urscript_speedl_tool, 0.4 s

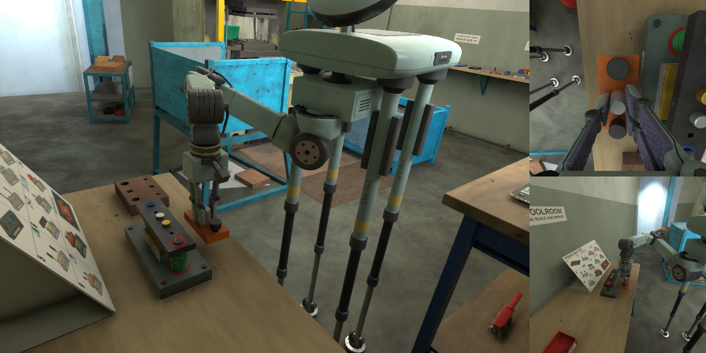R -103 436 677, 0 100 0, -81 0 -58, 21. Base. Camera 523, 3 44 90, 100 -7 0

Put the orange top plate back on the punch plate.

speedl(in_tool([0.001, 0.039, -0.169, 0.00, 0.00, 0.00]), a=5)
rq_move(231)
set_base([0.000, 0.000, 0.000])
